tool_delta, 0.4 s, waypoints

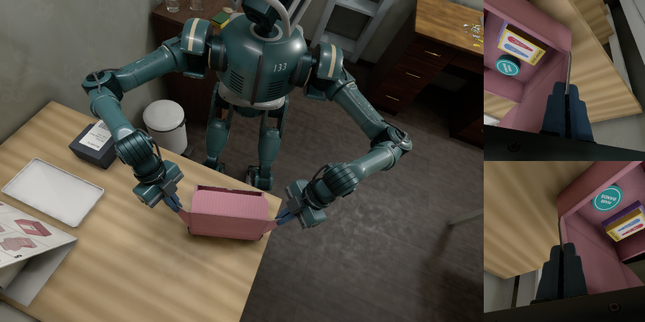R -100 662 230, 36 89 -29, 58 3 81, 2. L 184 658 202, -42 89 -18, 32 -4 -95, 2. Base. Camera 1632, 10 86 50, 99 -12 0

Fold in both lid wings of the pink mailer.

R495521504522501548502 L496478505477500452502 B499500500
